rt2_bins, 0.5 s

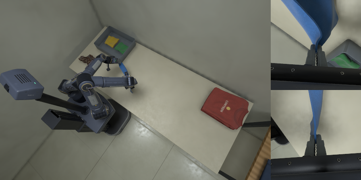R 405 -256 267, 13 23 -96, 88 -48 0, 3. L 542 -12 254, 50 -27 -83, -27 86 -44, 3. Base. Camera 180 -630 1341, 18 28 -94, 56 -82 -13

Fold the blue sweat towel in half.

0 154 114 96 127 128 123 247 155 114 101 127 121 126 247 128 128 128
